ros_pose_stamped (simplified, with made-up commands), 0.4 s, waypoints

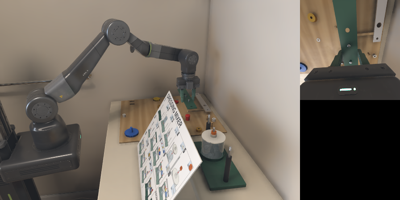R 742 81 110, 1 1 -100, 99 -14 0, 47. Base. Camera 332 -893 632, 19 88 -44, 97 -23 -5
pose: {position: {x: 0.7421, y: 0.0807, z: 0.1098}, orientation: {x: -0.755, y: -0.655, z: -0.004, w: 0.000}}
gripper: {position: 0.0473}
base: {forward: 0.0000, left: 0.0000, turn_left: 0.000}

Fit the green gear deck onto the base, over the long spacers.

pose: {position: {x: 0.6837, y: -0.0570, z: 0.1424}, orientation: {x: -0.755, y: -0.656, z: -0.002, w: 0.001}}
gripper: {position: 0.0377}
base: {forward: -0.0002, left: 0.0001, turn_left: 0.000}
